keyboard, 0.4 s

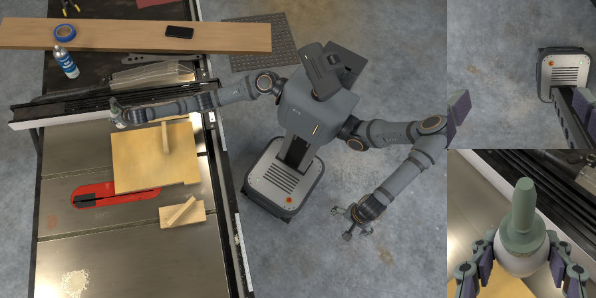R -473 1324 779, -61 68 41, 56 0 83, 51. L 450 1232 272, 0 100 0, -81 0 58, 106. Camera 1460, 0 91 42, 100 0 0

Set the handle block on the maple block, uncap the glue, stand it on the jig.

R> d46 r12 s76 q16 x6
